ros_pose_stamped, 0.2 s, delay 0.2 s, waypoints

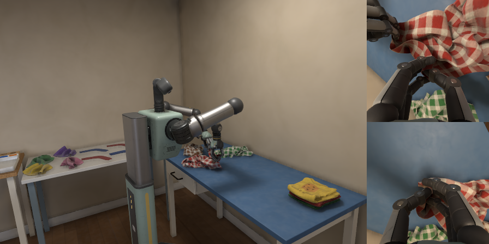R 469 -35 930, 0 -1 -100, -70 72 -1, 0, tips 0 -2 140, 23 -2 142, 0 14 147, -23 0 142. L 520 116 952, 0 -50 -87, -15 86 -50, 0, tips 0 -1 141, 23 6 142, 0 -13 149, -23 4 142. Base. Camera -564 -1326 1559, 50 84 -21, 85 -52 -5
right_pose: {position: {x: 0.4692, y: -0.0346, z: 0.9297}, orientation: {x: -0.377, y: 0.926, z: -0.003, w: 0.001}}
right_gripper: {position: 0.0000}
right_thumb: {thumb_x: 0.0000, thumb_y: -0.0016, thumb_z: 0.1403}
right_index: {index_x: 0.0230, index_y: -0.0025, index_z: 0.1419}
right_middle: {middle_x: 0.0000, middle_y: 0.0139, middle_z: 0.1474}
right_ring: {ring_x: -0.0230, ring_y: -0.0004, ring_z: 0.1422}
left_pose: {position: {x: 0.5199, y: 0.1160, z: 0.9518}, orientation: {x: 0.071, y: -0.963, z: 0.259, w: 0.021}}
left_gripper: {position: 0.0000}
left_thumb: {thumb_x: 0.0000, thumb_y: -0.0007, thumb_z: 0.1410}
left_index: {index_x: 0.0230, index_y: 0.0057, index_z: 0.1415}
left_middle: {middle_x: 0.0000, middle_y: -0.0132, middle_z: 0.1485}
left_ring: {ring_x: -0.0230, ring_y: 0.0043, ring_z: 0.1415}
base: {forward: 0.0000, left: 0.0000, turn_left: 0.000}

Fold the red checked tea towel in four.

right_pose: {position: {x: 0.4726, y: -0.0430, z: 0.9470}, orientation: {x: -0.397, y: 0.918, z: -0.003, w: 0.000}}
right_thumb: {thumb_x: 0.0000, thumb_y: 0.0114, thumb_z: 0.1333}
right_index: {index_x: 0.0230, index_y: -0.0029, index_z: 0.1419}
right_middle: {middle_x: 0.0000, middle_y: -0.0033, middle_z: 0.1410}
right_ring: {ring_x: -0.0230, ring_y: -0.0024, ring_z: 0.1412}
left_pose: {position: {x: 0.5201, y: 0.1158, z: 0.9517}, orientation: {x: 0.071, y: -0.963, z: 0.258, w: 0.021}}
left_gripper: {position: 0.0004}
left_thumb: {thumb_x: 0.0000, thumb_y: -0.0137, thumb_z: 0.1326}
left_index: {index_x: 0.0230, index_y: 0.0052, index_z: 0.1415}
left_middle: {middle_x: 0.0000, middle_y: 0.0071, middle_z: 0.1402}
left_ring: {ring_x: -0.0230, ring_y: 0.0042, ring_z: 0.1420}
base: {forward: 0.0000, left: -0.0003, turn_left: 0.000}
